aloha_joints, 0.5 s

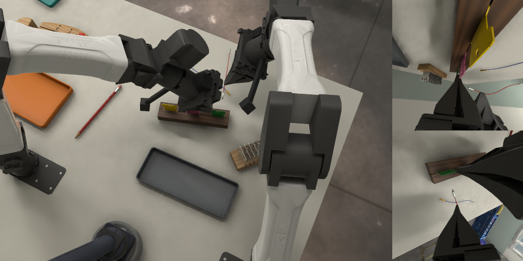R joints 21 38 72 59 56 6, 429 -51 73, -4 58 -81, -32 76 56, 0. L joints 44 16 111 14 72 -22, 354 -35 49, 22 -64 -74, 95 31 1, 0. Camera 22 -205 815, 33 21 -92, 45 -89 -4
[0.769, 0.273, 1.936, 0.249, 1.260, -0.379, 0.00, 0.372, 0.655, 1.250, 1.025, 0.980, 0.100, 0.00]

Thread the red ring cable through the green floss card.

[0.769, 0.273, 1.936, 0.249, 1.260, -0.379, 0.00, 0.383, 0.567, 1.414, 0.914, 0.968, 0.078, 0.00]
